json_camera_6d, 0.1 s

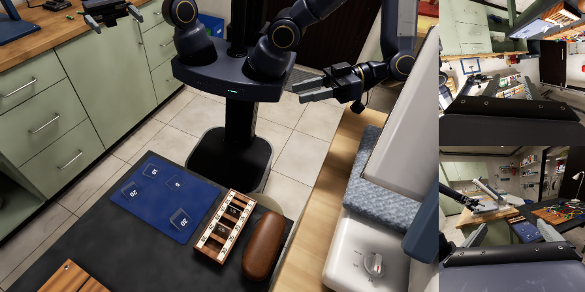R -274 -338 698, 59 64 -48, -80 44 -40, 110. L 199 -130 623, -97 22 12, 4 59 -81, 51. Camera 584, -1 -67 -75
{"right": {"position": [-0.274, -0.338, 0.698], "rotation": [0.046, -0.627, -0.778, -0.805, 0.438, -0.400], "gripper": 0.110}, "left": {"position": [0.199, -0.130, 0.623], "rotation": [0.245, 0.777, 0.579, 0.038, 0.589, -0.807], "gripper": 0.051}}

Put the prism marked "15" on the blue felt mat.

{"right": {"position": [-0.274, -0.338, 0.698], "rotation": [0.046, -0.627, -0.777, -0.805, 0.438, -0.401], "gripper": 0.110}, "left": {"position": [0.169, -0.131, 0.637], "rotation": [0.304, 0.837, 0.455, -0.070, 0.496, -0.865], "gripper": 0.051}}
